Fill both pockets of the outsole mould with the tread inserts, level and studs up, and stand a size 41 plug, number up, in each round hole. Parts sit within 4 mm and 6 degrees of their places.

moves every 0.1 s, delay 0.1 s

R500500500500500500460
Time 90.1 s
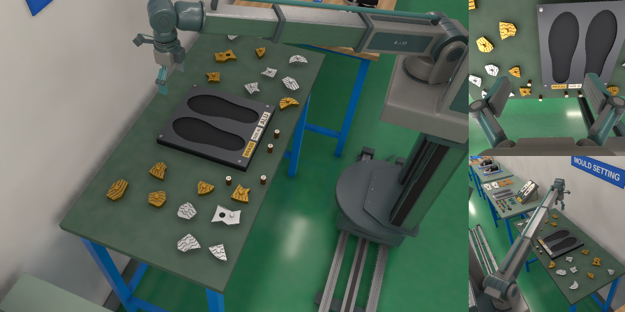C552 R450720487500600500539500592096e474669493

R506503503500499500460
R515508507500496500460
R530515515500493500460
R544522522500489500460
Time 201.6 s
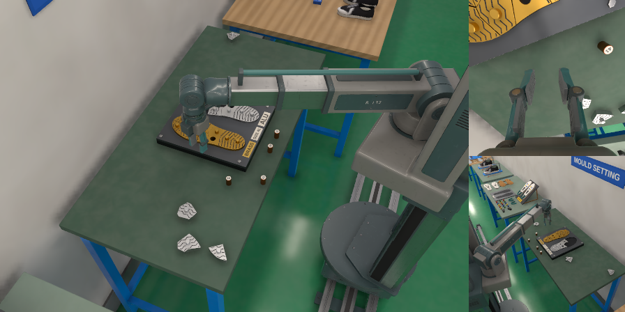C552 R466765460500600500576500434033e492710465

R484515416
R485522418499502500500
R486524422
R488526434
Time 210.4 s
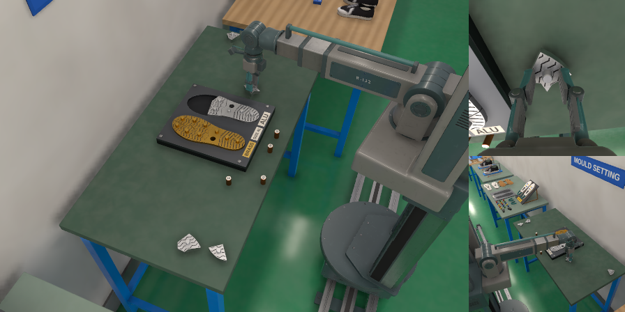C552 R513785555500600500554500584033e534727541

R500500500500500500467
hold
hold
hold
hold
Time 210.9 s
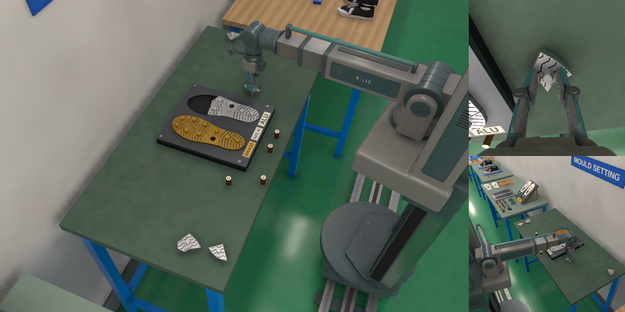C552 R513785555500600500554500584020e534727541

hold
hold
hold
R500486500
R499472500500499500500
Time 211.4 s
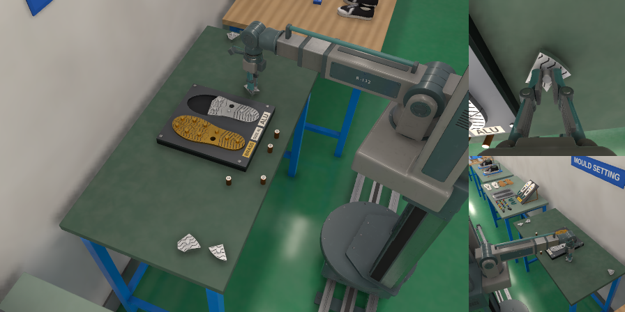C552 R513785555500600500554500584013e534727541

R495461497500493500500
R489459492500484500500
R480463486500471500500
R473469481500460500500
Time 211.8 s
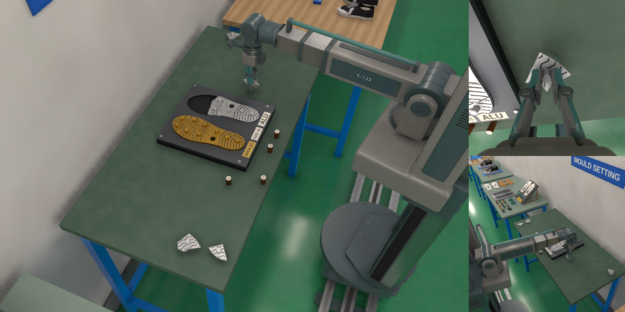C552 R512776554500600500549500587013e533719541

R468478478500451500500
R465486476500446500500
R463493474500444500500
R462497473500443500500
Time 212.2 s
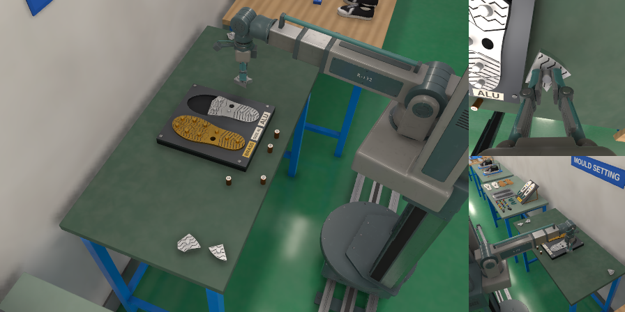C552 R503768548500600500503500600013e525712536

R462499474500442500500
R463500474500442500500
R463500474500442500500
R463500474500442500500
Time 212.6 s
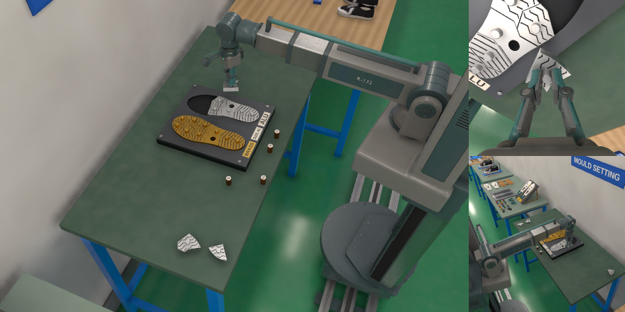C552 R491767540500600501444500583013e514712529

R462500473500442500500
R462501474499443500500
R463504474499444500500
R466507476499447500500
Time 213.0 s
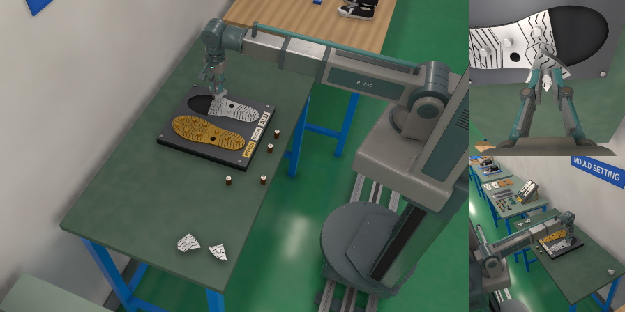C552 R479767531500600501406500534013e503712523

R471510479500455501500
R477511483500464501500
R486508490500477501500
R492505495
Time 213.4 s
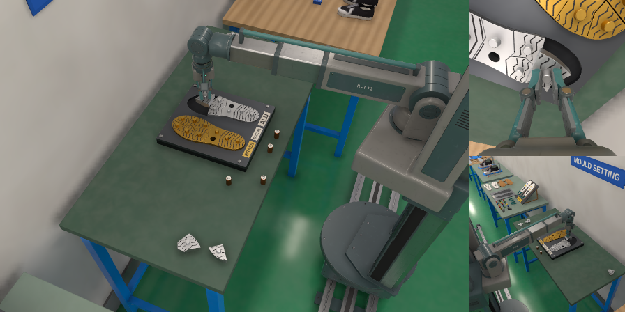C552 R469770524500600500401500483013e493714517

R497502498500495500500
hold
hold
hold
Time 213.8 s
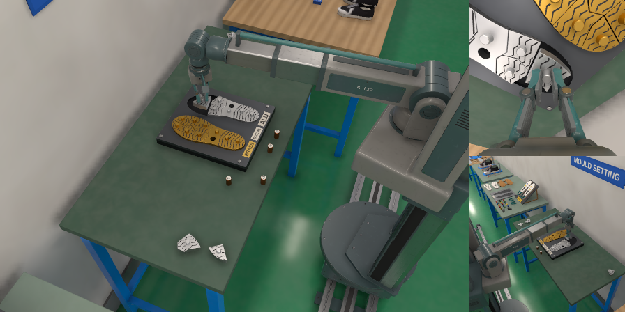C552 R467771523499600500404500473013e492715516

R500506500
R500513500
R500518500
R500518500
